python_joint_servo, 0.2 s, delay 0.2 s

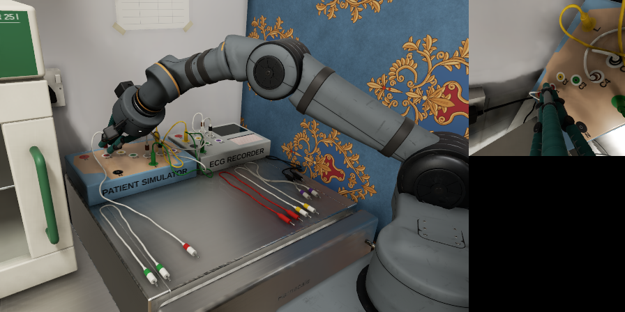R joints 62 -86 59 52 -20 26 42, 792 128 89, 70 22 -68, -8 -92 -38, 13. Torso joints 698. Camera -55 392 451, 72 -56 -41, -60 -80 5
arm.servo_j([1.080, -1.501, 1.036, 0.906, -0.351, 0.450, 0.731])
arm.gripper.move(0.013)
torso.move(0.698)

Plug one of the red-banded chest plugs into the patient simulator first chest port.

arm.servo_j([1.073, -1.490, 1.062, 0.905, -0.344, 0.437, 0.732])
arm.gripper.move(0.000)
